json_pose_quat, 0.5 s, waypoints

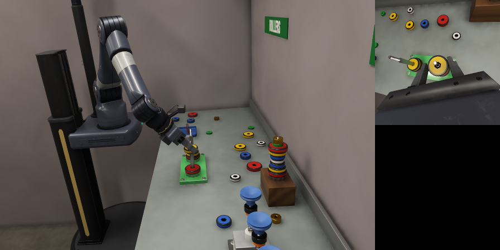R 438 -368 126, 60 24 -76, 38 -92 1, 51. Base. Camera 487 -1329 580, -5 93 -36, 100 2 -9
{"arm": {"position": [0.438, -0.368, 0.126], "rotation": [0.065, -0.921, -0.185, -0.337], "gripper": 0.051}, "base": [0.000, 0.000, 0.000]}

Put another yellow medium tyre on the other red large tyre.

{"arm": {"position": [0.438, -0.368, 0.061], "rotation": [0.066, -0.921, -0.185, -0.336], "gripper": 0.043}}
